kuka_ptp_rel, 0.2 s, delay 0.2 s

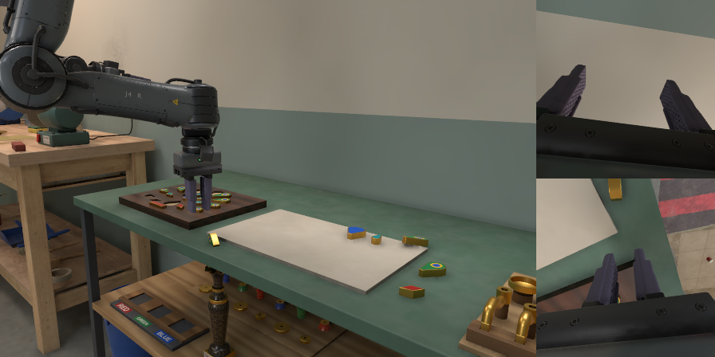R joints -24 2 15 110 -70 -81 -19, 243 -271 67, 0 1 -100, -97 25 0, 23. L joints -40 -6 6 135 -10 -15 -3, 413 246 340, 98 -3 -17, 4 100 4, 94. Torso joints 612. Base. Camera -305 -985 323, 72 66 -21, 68 -74 1

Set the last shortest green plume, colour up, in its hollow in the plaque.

R: PTP_REL {A1 -0.38, A2 0.07, A3 3.72, A4 -0.42, A5 -0.53, A6 1.78, A7 -1.23}
L: PTP_REL {A1 0.03, A2 0.04, A3 0.05, A4 0.12, A5 -0.03, A6 -0.14, A7 0.07}
